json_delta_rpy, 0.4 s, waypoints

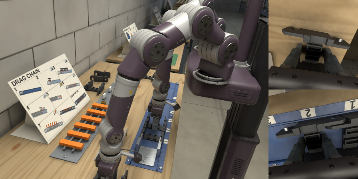R 246 58 17, 0 0 -100, -1 100 0, 44. L 341 461 16, 0 0 -100, 0 100 0, 56. Base. Camera 163 988 656, 19 -88 -44, -97 -25 7

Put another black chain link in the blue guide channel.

{"right": {"position": {"x": -0.3, "y": 0.4, "z": -1.2}, "grip": 0.60}, "left": {"position": {"x": 0.4, "y": -0.1, "z": 0.0}, "rotation": {"roll": -0.1, "pitch": 0.1, "yaw": 0.0}, "grip": 0.05}, "base": {"forward": 0.2, "left": 0.1, "turn_left": 0.0}}
